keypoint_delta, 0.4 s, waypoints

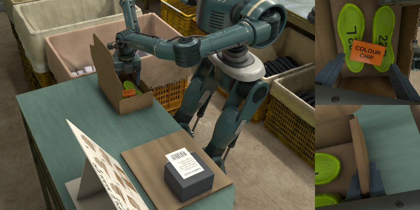R -183 943 1366, -49 83 -25, -48 -2 88, 9. L -108 882 1246, -1 100 1, 97 0 24, 77. Base. Camera 966, 1 62 78, 100 -2 0

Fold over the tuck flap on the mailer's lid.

R501506500490498511498497497 L521421441461495538509495539 B500500500
